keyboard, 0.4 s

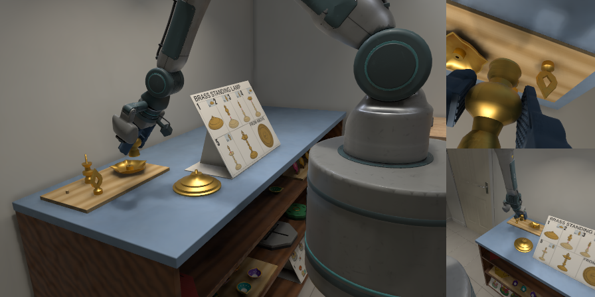R -289 294 976, -56 78 27, -44 0 -90, 46. Base. Camera 439, -1 30 95, 100 3 0

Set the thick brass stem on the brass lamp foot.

> d109 f5 w14 e6 x10
